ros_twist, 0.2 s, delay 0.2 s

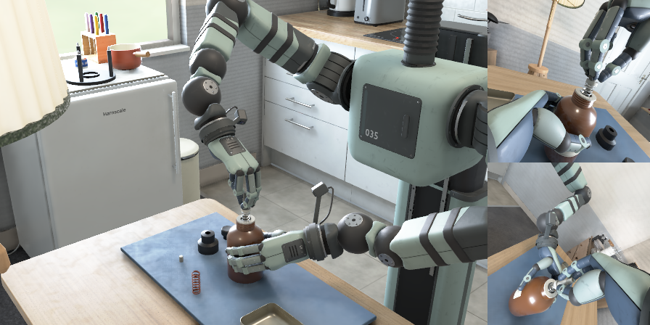R 478 -23 963, 1 10 -100, 0 100 10, 4, tips 13 30 103, 20 47 106, 4 46 106, -8 36 47. L 478 -21 873, 17 -92 -35, -98 -19 0, 60, tips 13 -5 105, 18 -78 105, 4 -78 105, -10 -77 102. Base. Camera 1004 659 1417, -56 -73 -40, -79 61 0

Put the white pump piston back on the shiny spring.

right_twist: {linear: {x: 0.002, y: -0.013, z: 0.090}, angular: {x: 0.00, y: 0.00, z: 0.00}}
right_gripper: {position: 0.026}
right_thumb: {thumb_x: 0.000, thumb_y: -0.040, thumb_z: 0.001}
right_index: {index_x: -0.002, index_y: 0.045, index_z: -0.003}
right_middle: {middle_x: 0.000, middle_y: 0.050, middle_z: -0.003}
right_ring: {ring_x: 0.000, ring_y: -0.010, ring_z: 0.023}
left_twist: {linear: {x: 0.000, y: 0.000, z: 0.000}, angular: {x: 0.00, y: 0.00, z: 0.00}}
left_gripper: {position: 0.045}
left_thumb: {thumb_x: 0.000, thumb_y: 0.000, thumb_z: 0.000}
left_index: {index_x: 0.000, index_y: 0.000, index_z: 0.000}
left_middle: {middle_x: 0.000, middle_y: 0.000, middle_z: 0.000}
left_ring: {ring_x: 0.000, ring_y: 0.000, ring_z: 0.000}
cmd_vel: {linear: {x: 0.000, y: 0.000}, angular: {z: 0.00}}
